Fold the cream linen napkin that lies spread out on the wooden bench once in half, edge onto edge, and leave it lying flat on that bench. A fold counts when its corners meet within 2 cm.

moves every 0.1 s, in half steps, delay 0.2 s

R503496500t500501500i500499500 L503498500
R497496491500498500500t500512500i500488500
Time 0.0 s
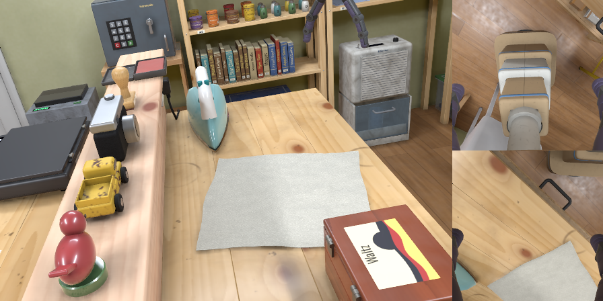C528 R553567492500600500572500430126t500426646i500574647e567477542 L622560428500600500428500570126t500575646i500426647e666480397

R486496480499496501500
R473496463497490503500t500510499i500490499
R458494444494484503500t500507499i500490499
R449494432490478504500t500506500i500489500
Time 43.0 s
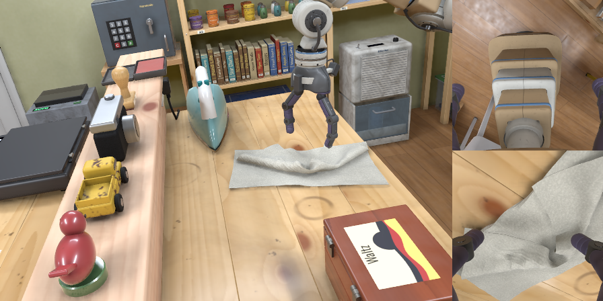C528 R530605453492599494563500422083t500450646i500550646e559525507 L622603428500600500428500570126t500575646i500426647e663526395

R510500499501492499500t500503500i500488500
R510500499501492499500t500504500i500488500
R509502497501492499500t500509500i500488500
R509502497501492499500t500512500i500488500
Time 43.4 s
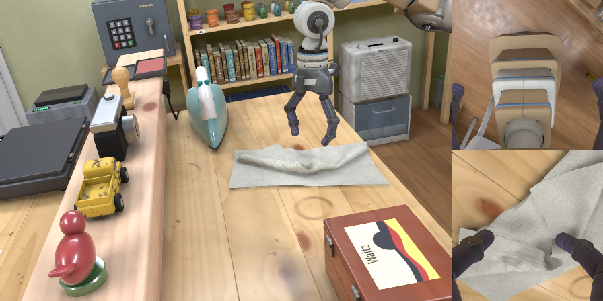C528 R532605453493600494566500425060t500458646i500535646e559525507 L622603428500600500428500570126t500575646i500426647e663526395

R508500500500490497500t500512500i500488500e494512494
R508500500500490497500t500512500i500495500
R508502500500490497500t500512500i500495500
R509502497500490497500t500503499i500495499
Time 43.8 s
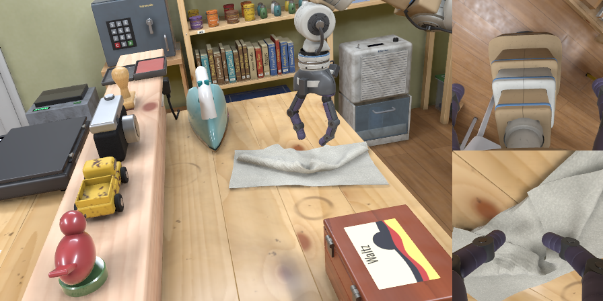C528 R533606452495600494571499430033t500471646i500521646e558525506 L622603428500600500428500570126t500575646i500426647e663526395

R509502497500490497500t500511496i500479493
R507502499501490499500t500505499i500494498
R507502499501492499500t500515495i500484492
R507504499500492497500t500498501i500505502e494512494
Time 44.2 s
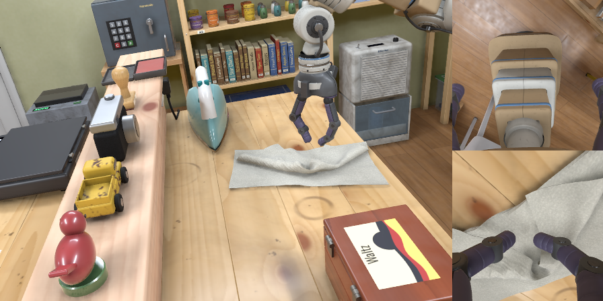C528 R534607452498600494576498435010t500482644i500509643e558526506 L622603428500600500428500570126t500575646i500426647e663526395

R506504500499494499500t500496502i500510504
R504504502500494500500
R503502500t500498502
R503500500500498500500i500503501
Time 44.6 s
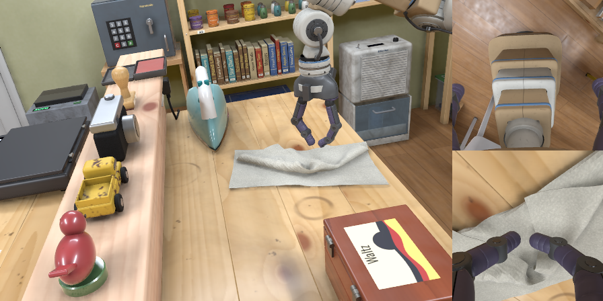C528 R535609452499600494579497439008t500485644i500509644e557528505 L622603428500600500428500570126t500575646i500426647e663526395

hold
hold
R504508502t500498500i500503500
R504518502
R503520500i500502500
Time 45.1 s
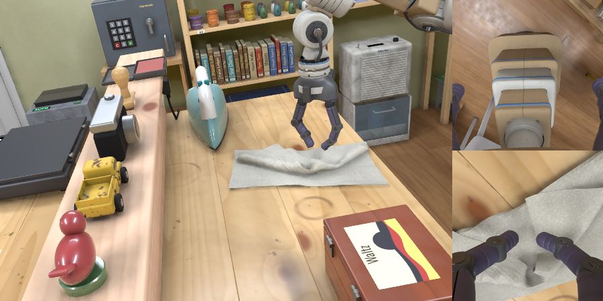C528 R534609452499600494580497441017t500483646i500517646e557528505 L622603428500600500428500570126t500575646i500426647e663526395

R503516500t500499500
R504510499t500499500
R506506500t500497500i500503500
hold
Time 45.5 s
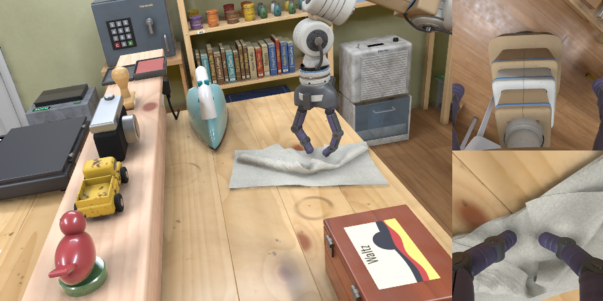C528 R534614452499600494580497441022t500481646i500519646e556530505 L622603428500600500428500570126t500575646i500426647e663526395

R506500500t500494500i500505500
R506500500501500501500
R508500500t500491500i500505500
Rt500492501i500505500
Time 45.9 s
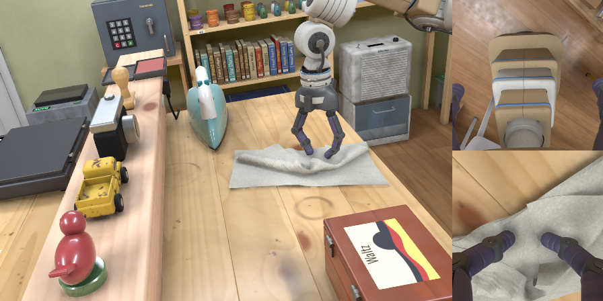C528 R535614451499600494580497441026t500479645i500522646e556530505 L622603428500600500428500570126t500575646i500426647e663526395

R507500502t500490501i500507501
R507500502t500492501i500507501
R507500502t500490501i500509501
R507500502t500491501i500508500
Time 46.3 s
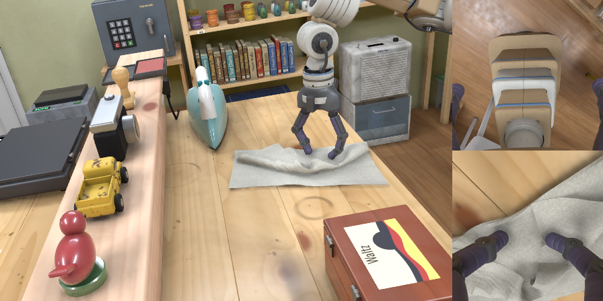C528 R536614451498600494581498441038t500472645i500526646e556530505 L622603428500600500428500570126t500575646i500426647e663526395

R507500502t500490501i500510500
R506500500501500501500t500491501i500509500
R506500500t500490500i500509500
R508500500
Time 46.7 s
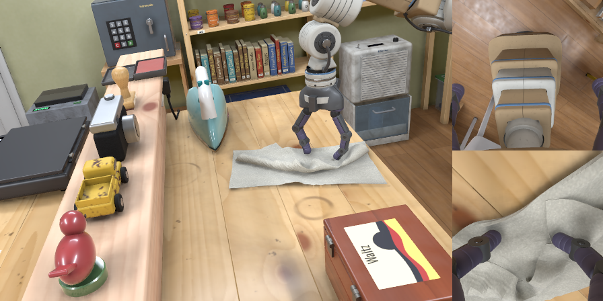C528 R537614451498600494581498441054t500464646i500535647e556530505 L622603428500600500428500570126t500575646i500426647e663526395

R508500500t500492499i500508499
R508500500t500495500
Rt500496500i500503500
R508498500t500500501i500499500
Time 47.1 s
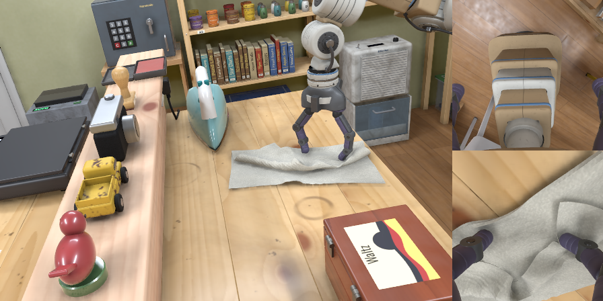C528 R538615451498600495581499441069t500456646i500541646e556530505 L622603428500600500428500570126t500575646i500426647e663526395

Ri500499501
R508498500
Rt500499500i500503501
R508500500i500504501
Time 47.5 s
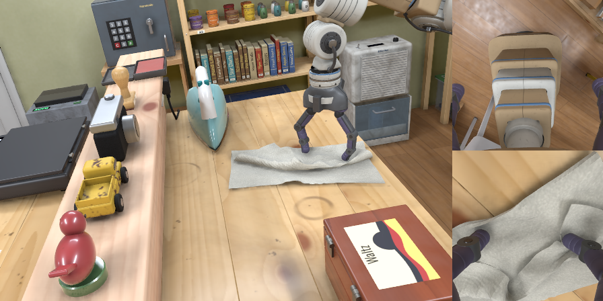C528 R538615451497600495581499441074t500453646i500544646e556530505 L622603428500600500428500570126t500575646i500426647e663526395

R508500500t500496500i500507500
R508500500t500495500i500508500
R507498499t500494500i500510500
R507490499t500494500i500509500
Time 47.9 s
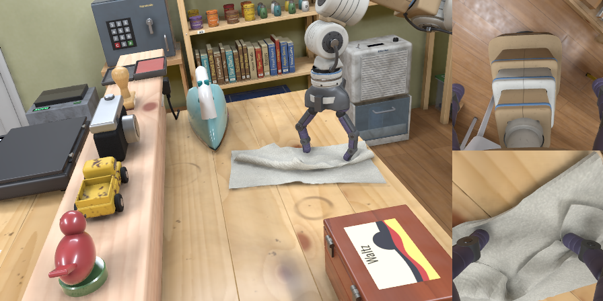C528 R539614450498600495581499441076t500452646i500545647e556530505 L622603428500600500428500570126t500575646i500426647e663526395

R507480499t500493499i500509499
R507470499t500498500i500503500e503496494
R506464500i500499500e502498496
R504466502t500502500e502498493
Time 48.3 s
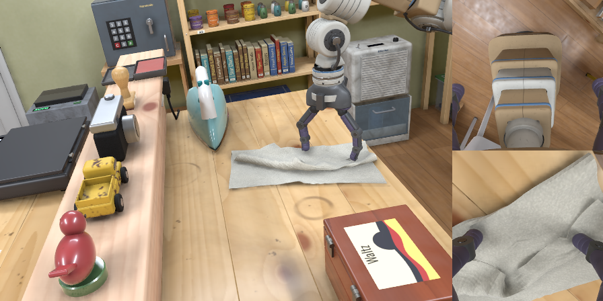C528 R540613450498600495581499441094t500445646i500555647e557529505 L622603428500600500428500570126t500575646i500426647e663526395

R503472500e502498493
R503482500e502500493
Ri500499500
hold
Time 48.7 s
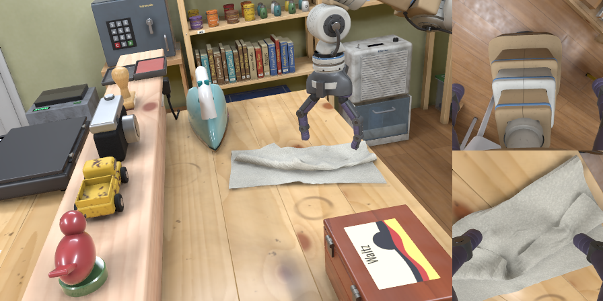C528 R540606450498600495581499441093t500445646i500555647e557528505 L622603428500600500428500570126t500575646i500426647e663526395

hold
R506498500500502500500t500505500i500494500
R508498500500506500500t500511500i500488500
R513498499500512500500t500511500i500488500
R514498498500516500500i500488500
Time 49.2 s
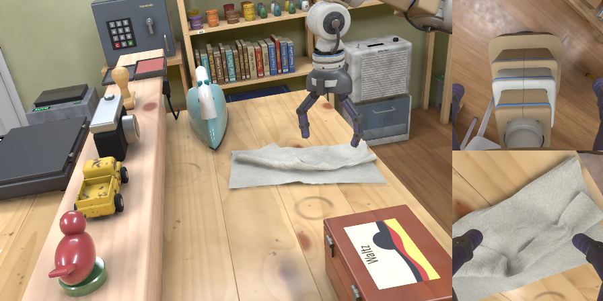C528 R541606450498600495580499440090t500447646i500553646e557528505 L622603428500600500428500570126t500575646i500426647e663526395

R516498499499518499500t500504500i500488500e504492499
R516500499499520499500t500504500i500488500e506488503
R516498499499524499500t500506500i500488500e504492502
R516498499497526497500t500511500i500488500e500500503
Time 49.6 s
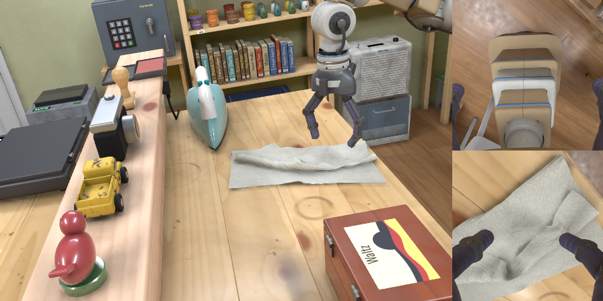C528 R543606450498600495573498432064t500458646i500539647e558527505 L622603428500600500428500570126t500575646i500426647e663526395

R516500499497526497500t500512500i500488500e498502504
R514498500497526497500t500512500i500488500e500498503
R514498500497528497500t500512500i500489500e503494503
R516498499497528497500t500512500i500495500
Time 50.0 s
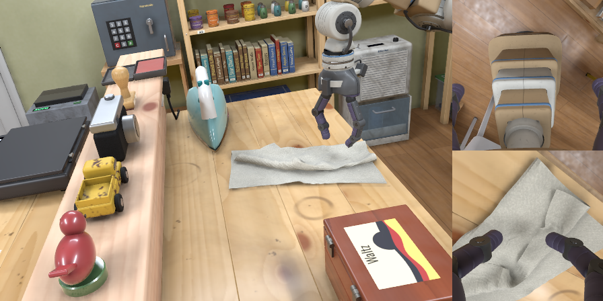C528 R545607449498600494560496420039t500468646i500524647e558526506 L622603428500600500428500570126t500575646i500426647e663526395

R517498500497528497500t500506500
R516500499497526497500t500507497i500486495
R516500499497526497500t500504500i500498500
R514500498497526497500t500508497i500488495
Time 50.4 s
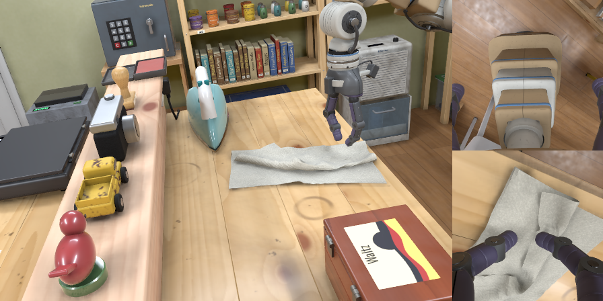C528 R548607449499600492541493409017t500482646i500516647e558525508 L622603428500600500428500570126t500575646i500426647e663526395

R516500499497522497500t500501502i500505502
R514502500499520499500
R511504500499520499500
R510506499499518499500
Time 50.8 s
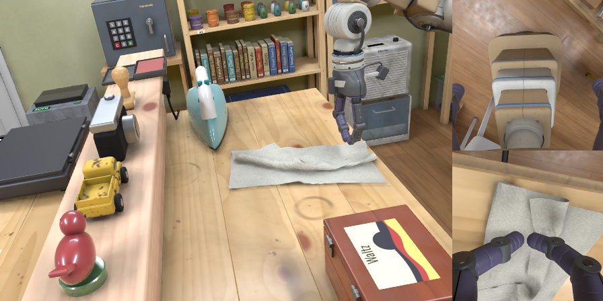C528 R551608449499600490523491403002t500489644i500507644e558526509 L622603428500600500428500570126t500575646i500426647e663526395

R507504499499512499500
R506504500501506499500t500498499i500502500
R503510500504502499500t500498500i500502500
R503518500508500500500t500498500
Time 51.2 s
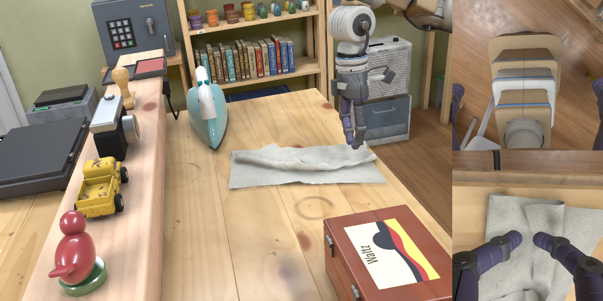C528 R552609448499599489511490401010t500486646i500513646e557527509 L622603428500600500428500570126t500575646i500426647e663526395

R503518500510500499500e498516469
R504516499507500499500t500499500i500501500e495520474
R503512500503500500500e496516484
R503506500501500501500t500497500i500503500e497510489
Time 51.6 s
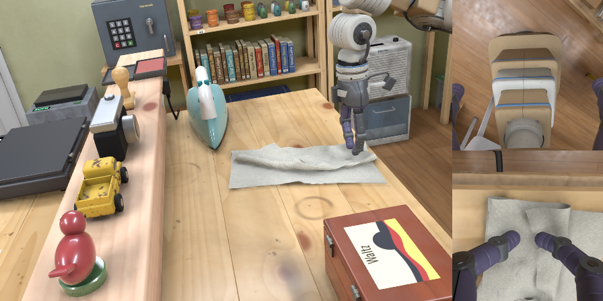C528 R552613449500600495510495401014t500484646i500515646e557529505 L622603428500600500428500570126t500575646i500426647e663526395

R501502499501500501500e497508491
R500502500t500493500i500506500e497510491
Rt500493501e497510494
Rt500490501i500509500
